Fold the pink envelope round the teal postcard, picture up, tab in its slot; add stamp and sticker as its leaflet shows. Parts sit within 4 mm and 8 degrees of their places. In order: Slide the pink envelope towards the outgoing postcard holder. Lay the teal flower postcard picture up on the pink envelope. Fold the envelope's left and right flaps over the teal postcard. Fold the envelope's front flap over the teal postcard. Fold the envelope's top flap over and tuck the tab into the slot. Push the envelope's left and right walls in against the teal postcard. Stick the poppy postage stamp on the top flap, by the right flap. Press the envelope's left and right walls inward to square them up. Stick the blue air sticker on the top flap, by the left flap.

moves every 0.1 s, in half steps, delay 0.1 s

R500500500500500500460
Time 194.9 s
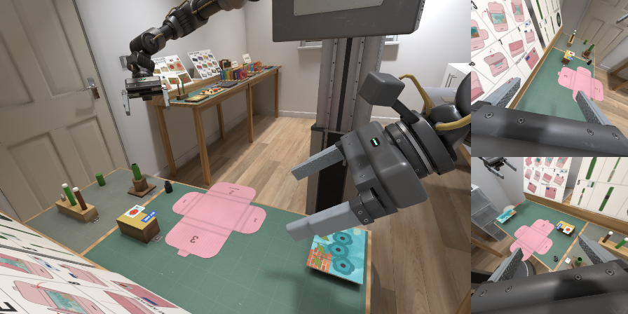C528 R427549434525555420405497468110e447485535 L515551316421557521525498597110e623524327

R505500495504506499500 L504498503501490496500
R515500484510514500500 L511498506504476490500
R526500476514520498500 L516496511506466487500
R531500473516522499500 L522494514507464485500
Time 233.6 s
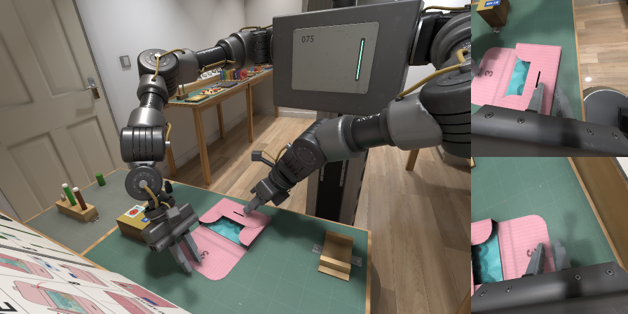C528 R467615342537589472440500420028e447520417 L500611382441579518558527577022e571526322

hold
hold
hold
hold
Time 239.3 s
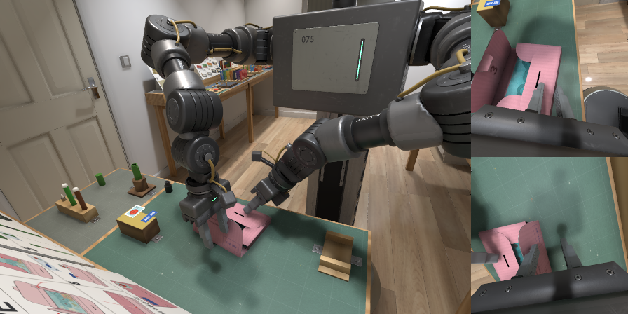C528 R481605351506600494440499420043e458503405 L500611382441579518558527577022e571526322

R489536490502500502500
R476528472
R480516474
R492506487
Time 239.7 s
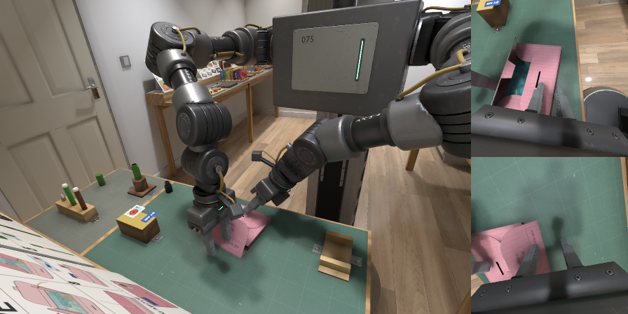C528 R480612350502600494440497420043e461508403 L500611382441579518558527577022e571526322

hold
hold
R497512495
R491522490
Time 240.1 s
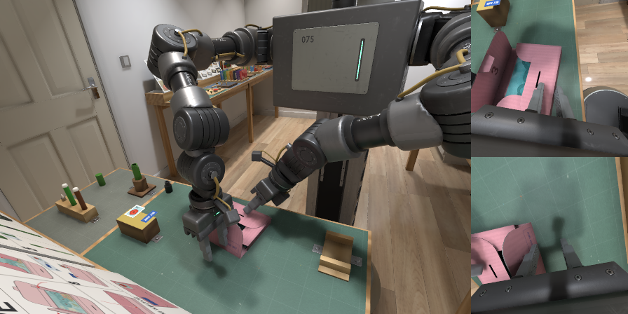C528 R479612349502600494440497420043e462508402 L500611382441579518558527577022e571526322

R493526491
R497522495
R502514500
R503506505
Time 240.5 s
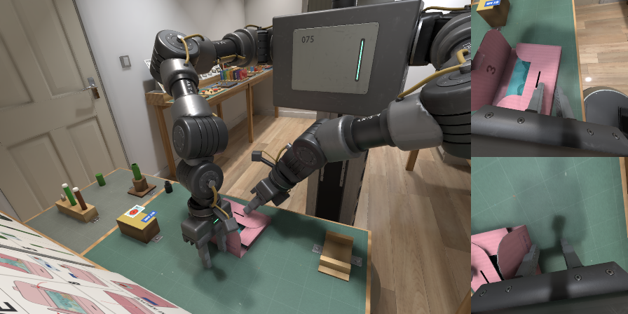C528 R478616347502600494440497420043e463512401 L500611382441579518558527577022e571526322

R505502505
R505502507
R505498507507500493500
R505494507513500484500
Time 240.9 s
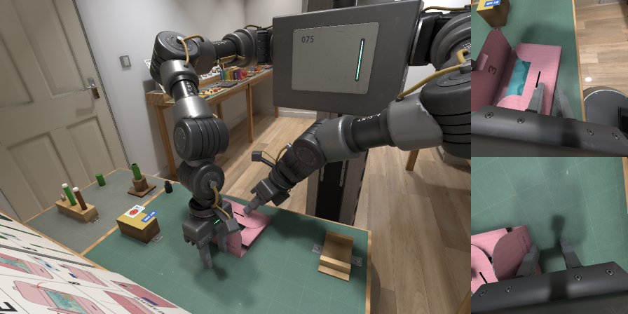C528 R478617348502600494440496420042e462512401 L500611382441579518558527577022e571526322

R505490507516500478500
R507488507514500476500
R509484510511502469500
R509482510506504464500
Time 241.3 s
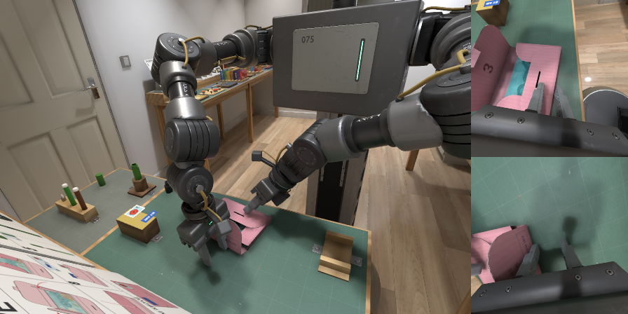C528 R479615349514599502440510421042e463513401 L500611382441579518558526577022e571526322

R503482507504504466500
R499486504505504472500
R505490509504504474500
R513494516504506474500
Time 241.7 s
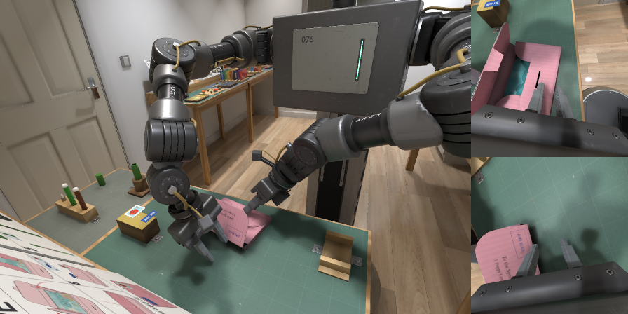C528 R480612350535594505442526423043e460516403 L500611382441578518558527577022e571526321

R516496523502506474500
R518498525502506476500
R518496525503506480500
R518494525503504484500
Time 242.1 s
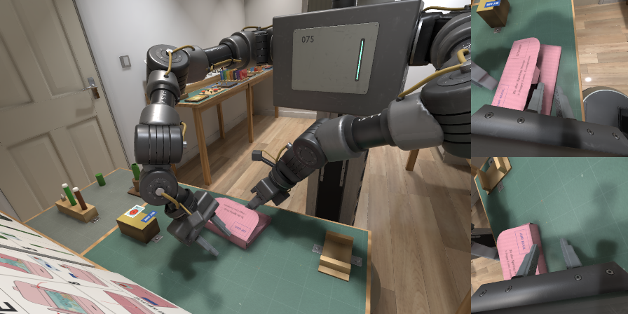C528 R483611354550586505444537426043e455519408 L500611382441579518558527577022e571526321

R520492526502502490500
R520492526
R516494523503500496500
R513498518505500497493
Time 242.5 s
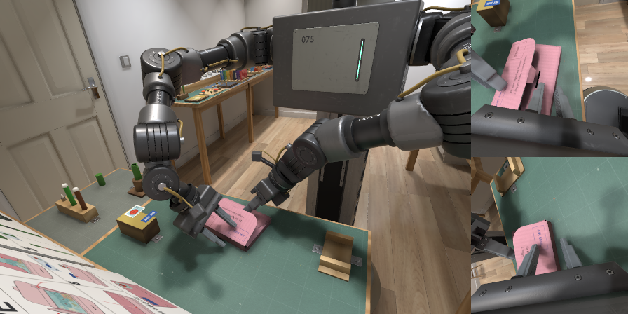C528 R487610359557582505445542428043e450520413 L500611382441579518558527577022e571526321

R507502509
R502504500500500500500
R500504498498500502500
R500502500497500504500
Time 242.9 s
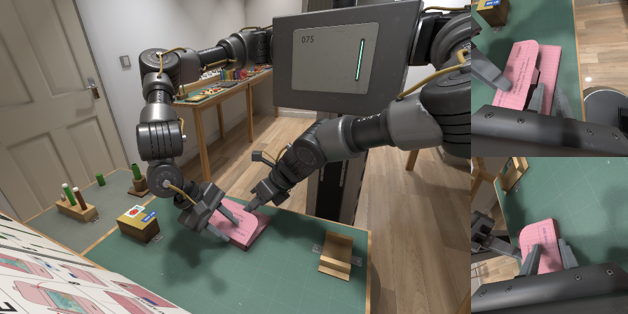C528 R488610361558581506446544428036e449520414 L500611382441579518558527577022e571526322

R500500500498500502500
R500500500
hold
hold
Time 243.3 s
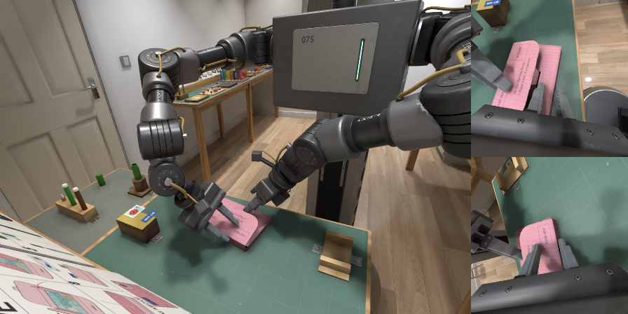C528 R488610361557582505445542428036e448520415 L500611382441579518558527577022e571526322

hold
R500502500
R500504500
R500506500
R500506500
R500506500
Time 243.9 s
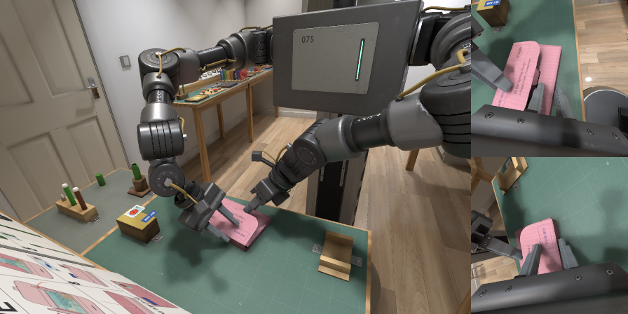C528 R488610361557582504445542428036e448520415 L500611382441579518558527577022e571526322

hold
hold
hold
R502502502498500502500
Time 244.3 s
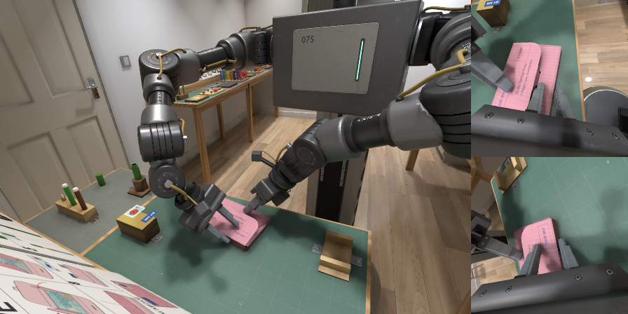C528 R488611361557582505445542428036e448521415 L500611382441579518558527577022e571526322

R502500502495500503500
R503500505495500505500
R501500504495500505500
R502502502493500505500
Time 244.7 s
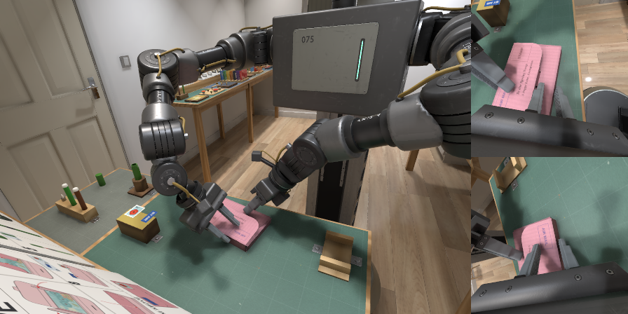C528 R489611362555583502444539427037e447520416 L500611382441579518558527577022e571526322

R502502502489500506500
R502502502486500510500
R502502502486500512500
R502502502490500509500
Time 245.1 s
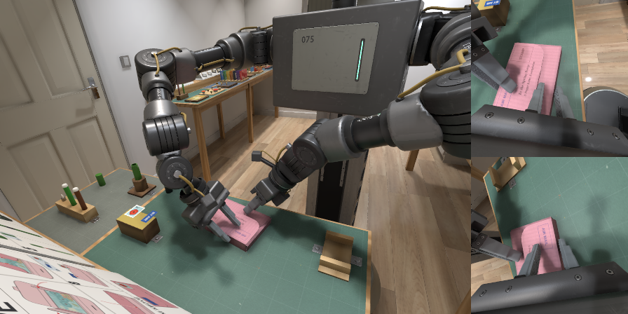C528 R489611362551586496442531424036e444520420 L500611382441579518558527577022e571526322

hold
hold
hold
R498490500 L504492501
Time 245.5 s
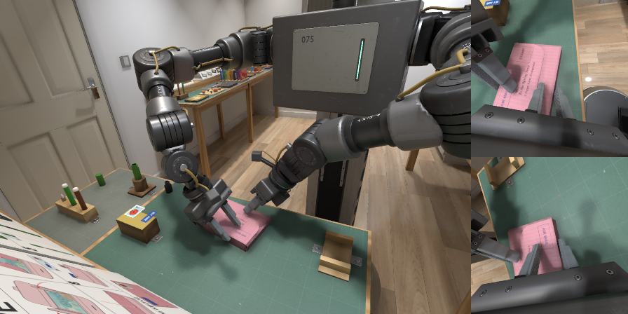C528 R489611362547588492441525423036e443519422 L500611382441579518558527577022e571526322

R494480499500502500464 L506482501500496498478
R489478502500514502500e487484520 L505480497505484497500
R488488508499530506500e478492535 L503488492507472497500
R486494514499538508500e473498540 L502492486507464497500
